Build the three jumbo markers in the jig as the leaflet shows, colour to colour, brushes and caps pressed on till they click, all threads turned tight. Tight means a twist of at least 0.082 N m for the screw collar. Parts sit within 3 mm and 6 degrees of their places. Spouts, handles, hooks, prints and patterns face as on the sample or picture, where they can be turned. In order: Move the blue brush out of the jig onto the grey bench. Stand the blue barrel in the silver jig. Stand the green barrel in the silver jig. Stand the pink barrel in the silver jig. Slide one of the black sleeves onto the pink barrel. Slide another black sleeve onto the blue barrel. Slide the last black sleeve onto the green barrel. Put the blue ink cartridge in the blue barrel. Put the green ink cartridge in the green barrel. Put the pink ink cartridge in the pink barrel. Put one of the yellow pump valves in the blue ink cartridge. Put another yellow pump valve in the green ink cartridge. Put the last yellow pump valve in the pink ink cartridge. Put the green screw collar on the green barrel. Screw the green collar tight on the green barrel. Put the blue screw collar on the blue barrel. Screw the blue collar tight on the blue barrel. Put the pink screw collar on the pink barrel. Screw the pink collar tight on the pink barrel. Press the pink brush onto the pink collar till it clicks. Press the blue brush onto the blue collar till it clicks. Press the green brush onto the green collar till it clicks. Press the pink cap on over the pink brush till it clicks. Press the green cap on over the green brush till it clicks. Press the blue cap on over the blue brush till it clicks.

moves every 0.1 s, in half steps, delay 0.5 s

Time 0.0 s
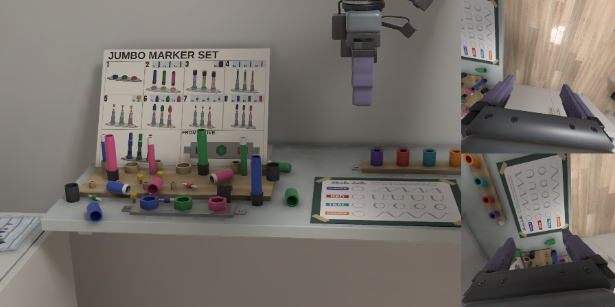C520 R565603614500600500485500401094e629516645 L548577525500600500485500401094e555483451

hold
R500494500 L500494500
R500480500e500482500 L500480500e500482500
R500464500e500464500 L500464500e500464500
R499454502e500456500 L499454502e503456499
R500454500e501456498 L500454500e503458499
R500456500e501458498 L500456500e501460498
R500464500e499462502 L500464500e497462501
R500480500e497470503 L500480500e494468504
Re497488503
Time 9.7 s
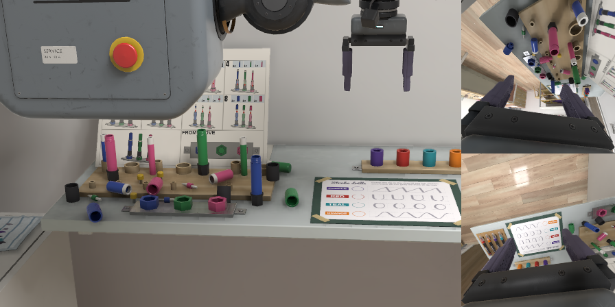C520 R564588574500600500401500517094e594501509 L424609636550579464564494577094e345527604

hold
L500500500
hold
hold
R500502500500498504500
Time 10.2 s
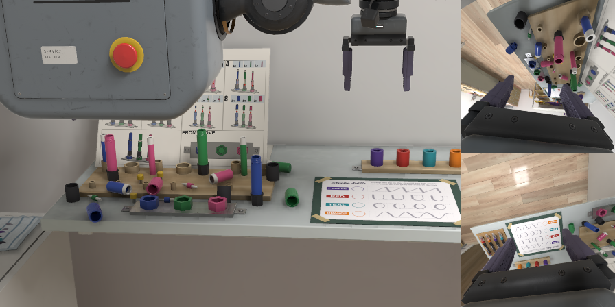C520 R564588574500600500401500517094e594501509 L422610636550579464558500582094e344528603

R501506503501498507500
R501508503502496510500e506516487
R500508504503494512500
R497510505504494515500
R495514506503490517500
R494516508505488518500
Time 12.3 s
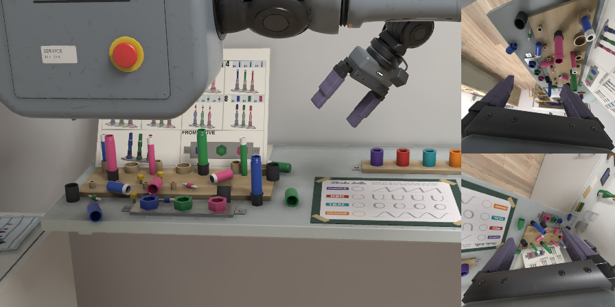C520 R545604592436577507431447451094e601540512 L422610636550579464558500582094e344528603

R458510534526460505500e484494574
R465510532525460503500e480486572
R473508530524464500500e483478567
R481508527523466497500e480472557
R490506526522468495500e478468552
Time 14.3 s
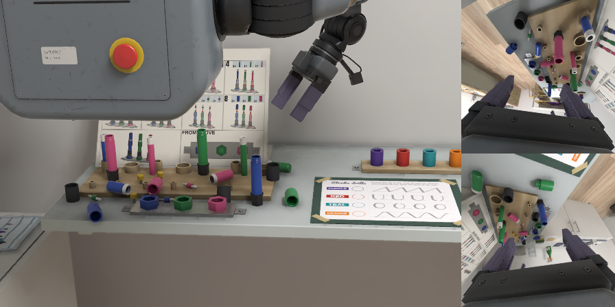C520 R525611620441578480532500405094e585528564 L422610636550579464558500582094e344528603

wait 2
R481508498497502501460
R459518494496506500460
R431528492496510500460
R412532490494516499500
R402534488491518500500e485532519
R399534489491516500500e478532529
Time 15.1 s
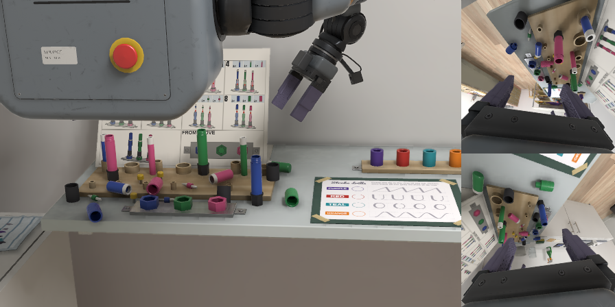C520 R525610620442579481532500405094e585527564 L422611636550579464558500582094e344528603

R399534489493516501500e475534530
R400532487493516501460
R400532487491516500460
R399532489491516500469
R401534490491516500500
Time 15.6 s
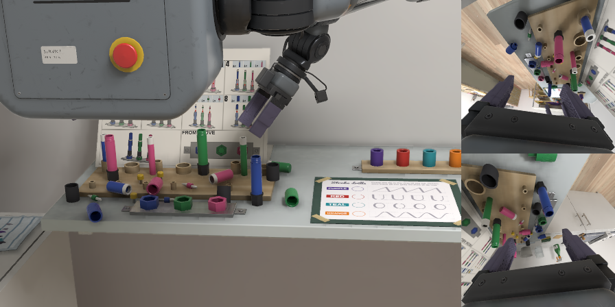C520 R503619618440578482519493402093e582535568 L422610636550579464558500582094e344528603

R408540489490516502500
R423558491493514501500e453548525
R443572494496510500500e456546519
R470566497
R492550498
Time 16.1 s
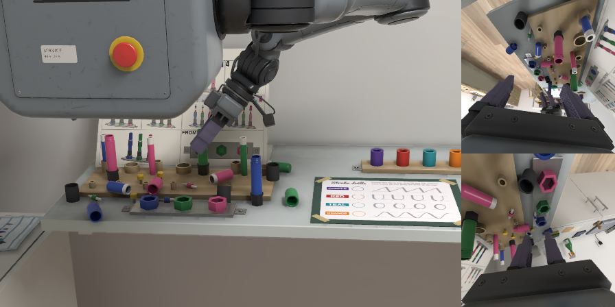C520 R477627615437576485506485401028e573546577 L422611636550579464558500582094e344528603

R502528501
hold
hold
hold
hold
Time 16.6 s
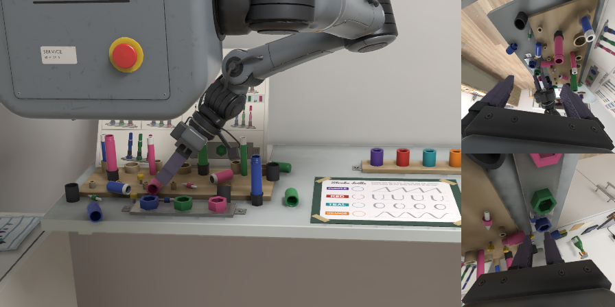C520 R458645613435575487496479402026e561559584 L422610636550579464558500582094e344528603

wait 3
R501512498
R502526496
R501530494
R500524496500502500500
R499514497
hold
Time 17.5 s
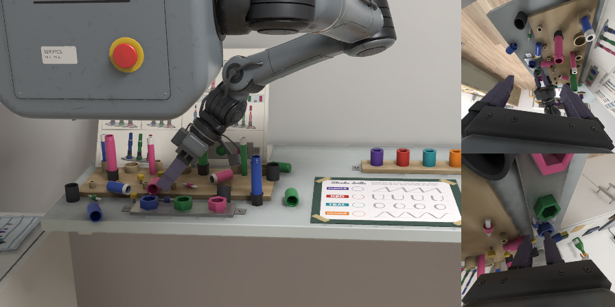C520 R459647613435575487496479402026e560561583 L422611636550579464558500582094e344528603

hold
hold
R500500500500500500484
hold
hold
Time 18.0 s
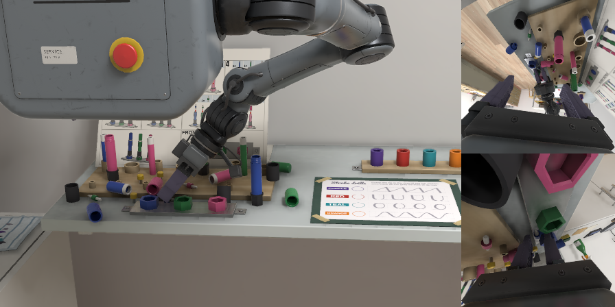C520 R459653612435575488495479402026e559564583 L422611636550579464558500582094e344528603

hold
R500500500500500500497
hold
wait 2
R500482504
R501458507
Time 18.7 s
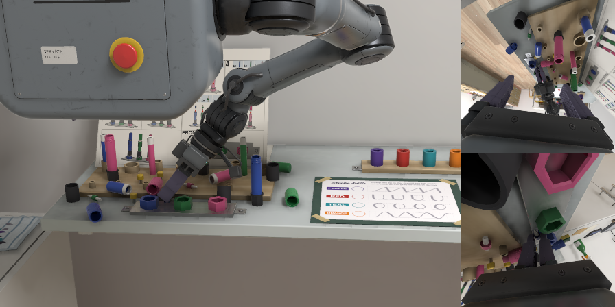C520 R459653612435575488495479402011e559564583 L422611636550579464558500582094e344528603

R504432511
R511420514500498500500e521450503
R543446516502492501500e528452495
R580484517506486501500
R598510516508482502500
R597518518508482502500
R597522518509482500500
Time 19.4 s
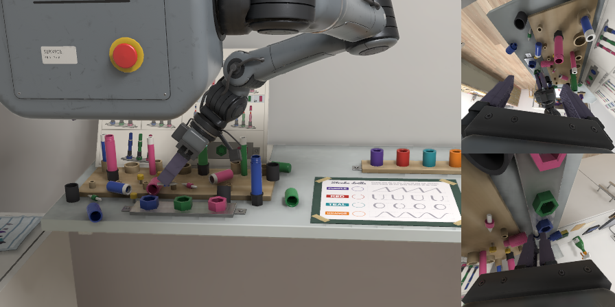C520 R459644613435575488495479402011e561560583 L422611636550579464558500582094e344528603

R595524517508484502500
R597526518508484502500e512484492
R595526517509482500500e504482500
R595524519508482502500e499488502
R595524517508484502500
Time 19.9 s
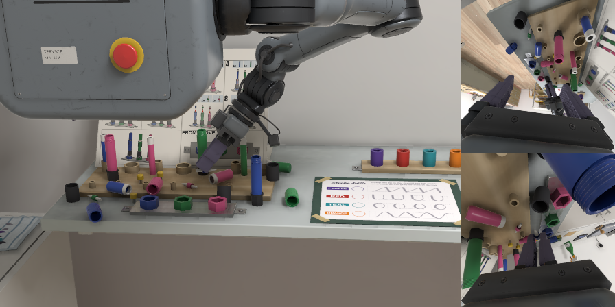C520 R482640618437576484509486401011e570551579 L422611636550579464558500582094e344528603

R595526517508484502500
R591526518506484501500
R568520514506488501500
R547514508504492500500
R523514502
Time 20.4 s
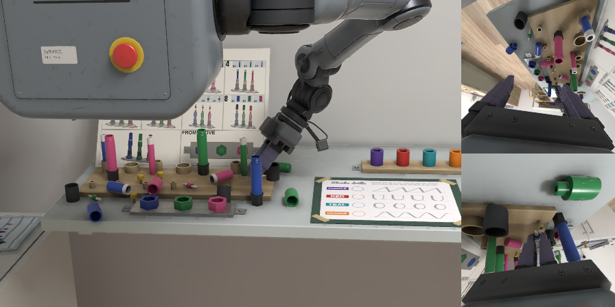C520 R507646623438576480524493403011e573548577 L422611636550579464558500582094e344528603

R505514503
R500514500
R498514499
hold
hold
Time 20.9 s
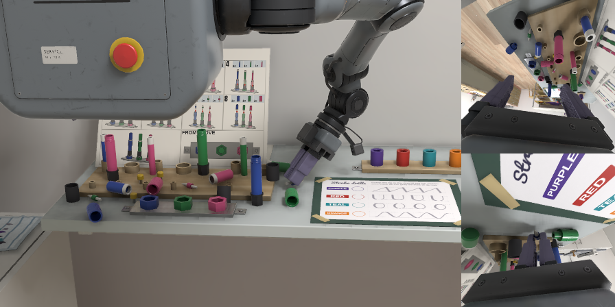C520 R528652627440576477536500407011e570548580 L422611636550579464558500582094e344528603

hold
R500500500500500500516
hold
hold
hold
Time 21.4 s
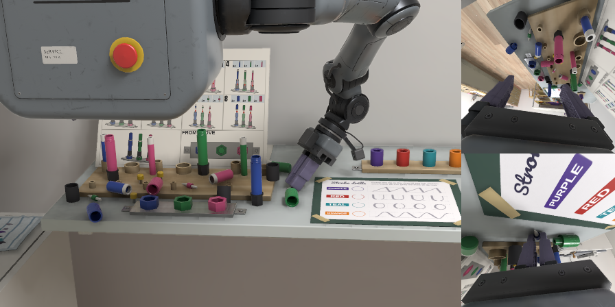C520 R529655627440577476536500407011e568550581 L422611636550579464558500582094e344528603

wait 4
R498484499
R495466496503498497500
R488444488510494487500
R477430478514492478500e541426473
R469424472517490473500e532420473
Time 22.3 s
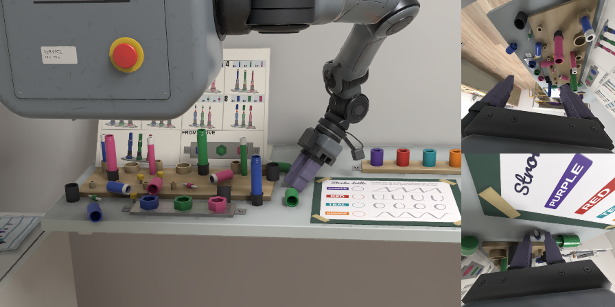C520 R529655627440577476536500407027e568550581 L422611636550579464558500582094e344528603

R465426471518488471500
R462428467517486468500
R459436464518486466513
R456460462520484461500
R455488459519482458500e443456542
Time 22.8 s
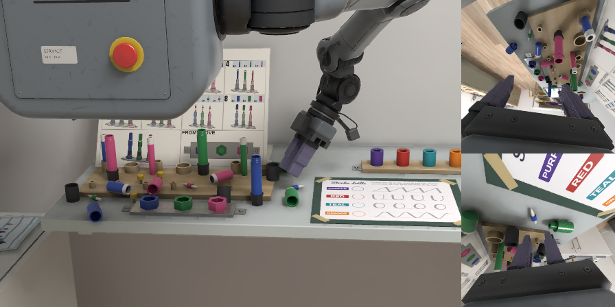C520 R527646625446582479539502408027e575539576 L422610636550579464558500582094e344528603

R460508466516484465500
R475516478509490476500
R489512491503496488500
hold
hold
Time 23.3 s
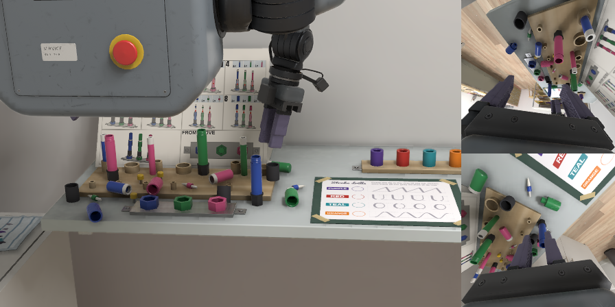C520 R515626615481598493552504415027e575522575 L422611636550579464558500582094e344528603

hold
hold
hold
hold
hold
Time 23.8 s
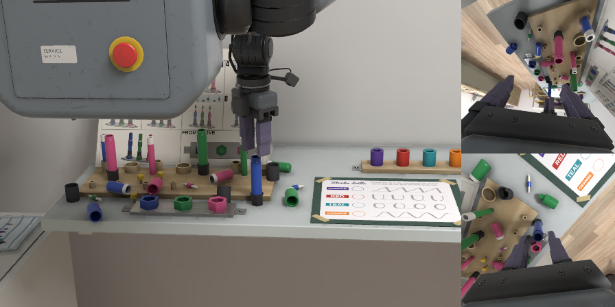C520 R509628610500600500560500420040e565518583 L422610636550579464558500582094e344528603

hold
R498514499
R498530499
R500540500
R500544500e496540509
R500540500e505546503
R500532500e501536503
R501518498e499516502
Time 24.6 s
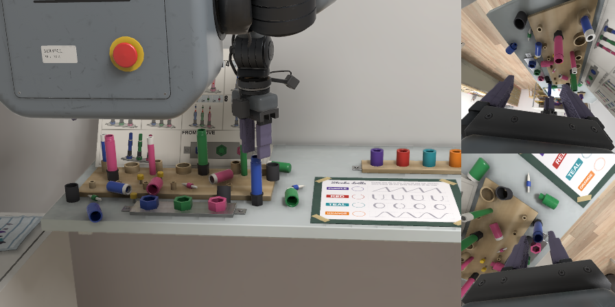C520 R509631610500600500560500420040e564519583 L422611636550579464558500582094e344528603

Re500506500
hold
R500500500501500498476
hold
R500500500500500500500
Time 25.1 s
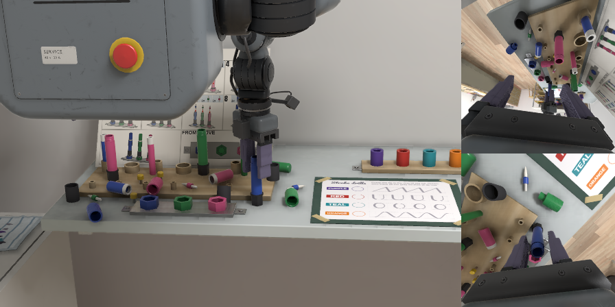C520 R509641609500600500560500420040e564529585 L422610636550579464558500582094e344528603

hold
hold
hold
hold
R500500500500500500493
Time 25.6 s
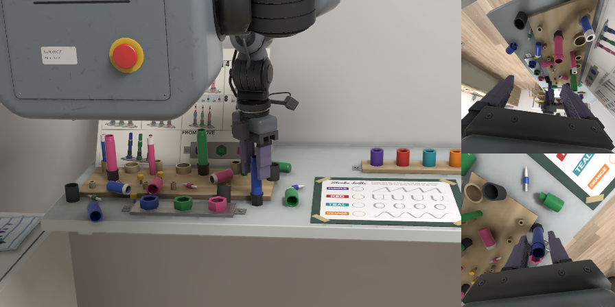C520 R509641610501600500560500420034e564530585 L422610636550579464558500582094e344528603

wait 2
R496482500
R488460501
R465442499500504500500
R438436496500506500500
R418442496500508500500e445466528
R409456496500508500500e432474533
R405478496500508500500e427494535
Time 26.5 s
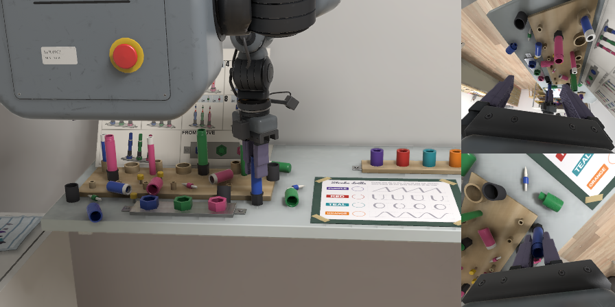C520 R509640609501600500560500420022e564529585 L422611636550579464558500582094e344528603

R402500493498510499500e420510536
R400514493500510500500e410520533
R401524496500510500500e410528529
R403530495499510502500e409532522
R408530495502508501500
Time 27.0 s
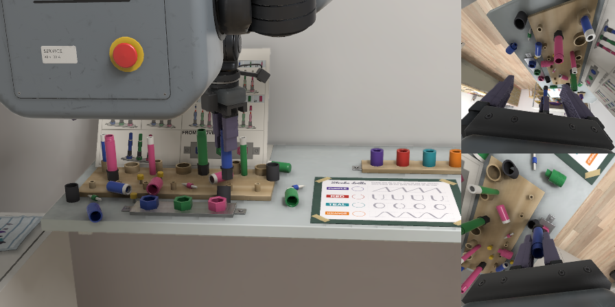C520 R491624609501600501555500416022e553521590 L422610636550579464558500582094e344528603

R429526496502506501500
R453518498500504500500
R478508499500502500500
R494502499
hold
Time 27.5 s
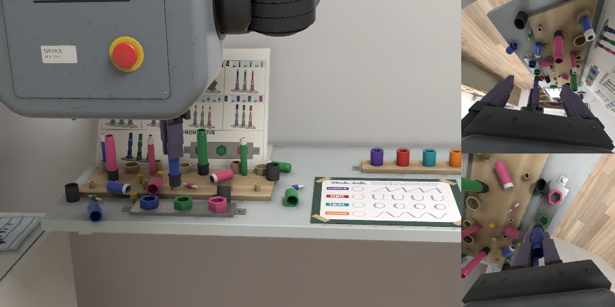C520 R463628607501600500547499412022e528527598 L422610636550579464558500581094e344528603

hold
R500500500
hold
hold
hold
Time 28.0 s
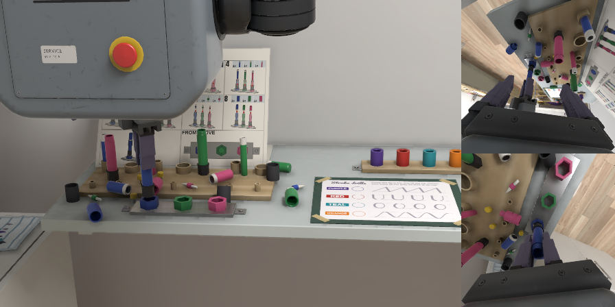C520 R452633606501600500544500410022e517531600 L422611636550579464558500582094e344528603

hold
hold
R501506503499502502500
R501514503
R501516503
R500514500
hold
R500502500
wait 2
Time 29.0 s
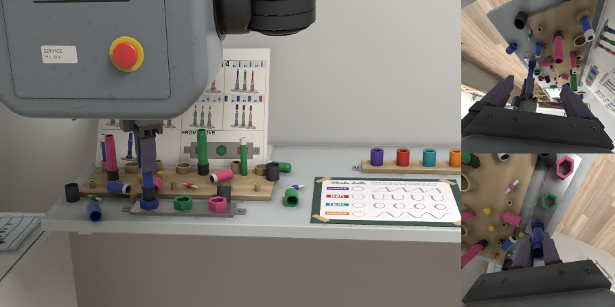C520 R452635607500600500543500410022e517532600 L422611636550579464558500582094e344528603

R500506500
R500512500
R500512500
R500510500
R500508500
hold
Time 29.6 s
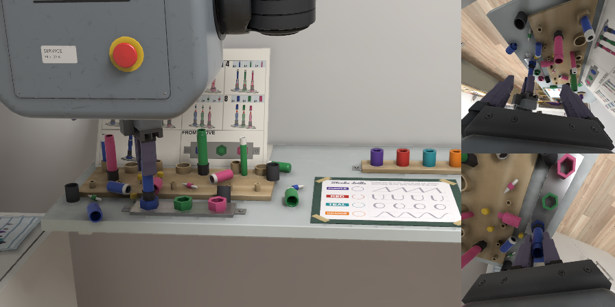C520 R452636607500600500543500410022e517534600 L422611636550579464558500582094e344528603

hold
R501500498500500500515
hold
R500500500
hold
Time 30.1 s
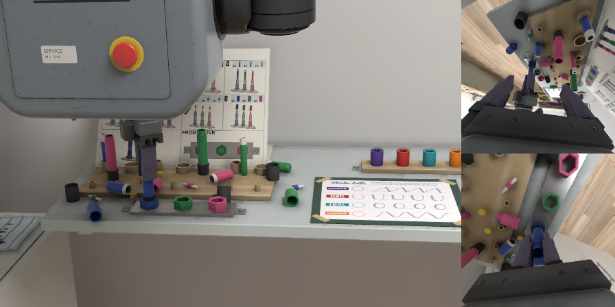C520 R452639607500600500543500410022e517535600 L422611636550579464558500582094e344528603

hold
hold
hold
hold
hold
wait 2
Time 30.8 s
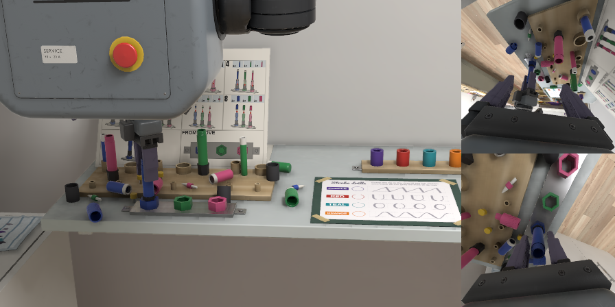C520 R452639607500600500543500410037e517535600 L422611636550579464558500582094e344528603

hold
hold
R516492508
R534484518500498500500
R548472540500490500500
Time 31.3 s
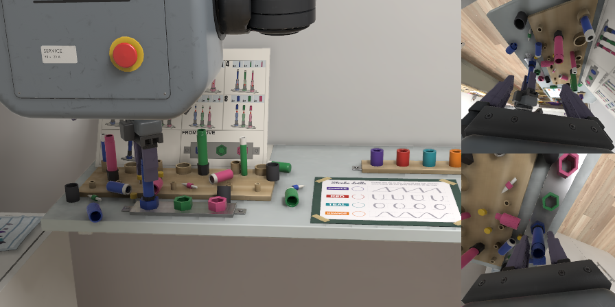C520 R452639607500600500543500410037e517535600 L422611636550579464558500582094e344528603

R555462558500478500500e542458495
R553462573500468500500e529454494
R546466583500460500500e516460494
R540472585500454500500e504468495
R541476587500452500504e497474497
R543484588500452500500e487482499
